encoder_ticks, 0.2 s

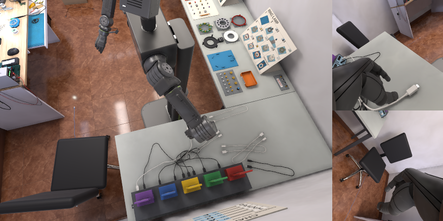R joints 2 101 -55 128 144 7 -114, 335 -340 1040, 39 -18 -90, 42 91 0, 15, tips 13 20 105, 13 59 105, 6 37 62, -8 34 55, -18 33 50. L joints -49 65 -65 83 75 59 -8, -67 372 850, -1 -19 -98, -100 8 0, 16, tips 13 -19 105, 13 -59 106, 6 -36 62, -8 -33 55, -18 -32 49. Torso joints 930. Base. Camera 187 657 2103, -11 -36 -93, -95 32 -1
2072,3201,1426,3506,3687,2122,750,15,13,20,105,13,59,105,6,37,62,-8,34,55,-18,33,50,1485,2789,1304,2995,2903,2723,1954,16,13,-19,105,13,-59,106,6,-36,62,-8,-33,55,-18,-32,49,930,0,0,2048

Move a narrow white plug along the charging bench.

2071,3201,1427,3506,3688,2123,749,15,13,20,105,13,59,105,6,36,61,-8,34,55,-18,33,49,1533,2731,1282,2884,2827,2717,2066,15,13,-19,105,13,-59,106,6,-36,61,-8,-33,56,-18,-33,49,930,0,0,2048
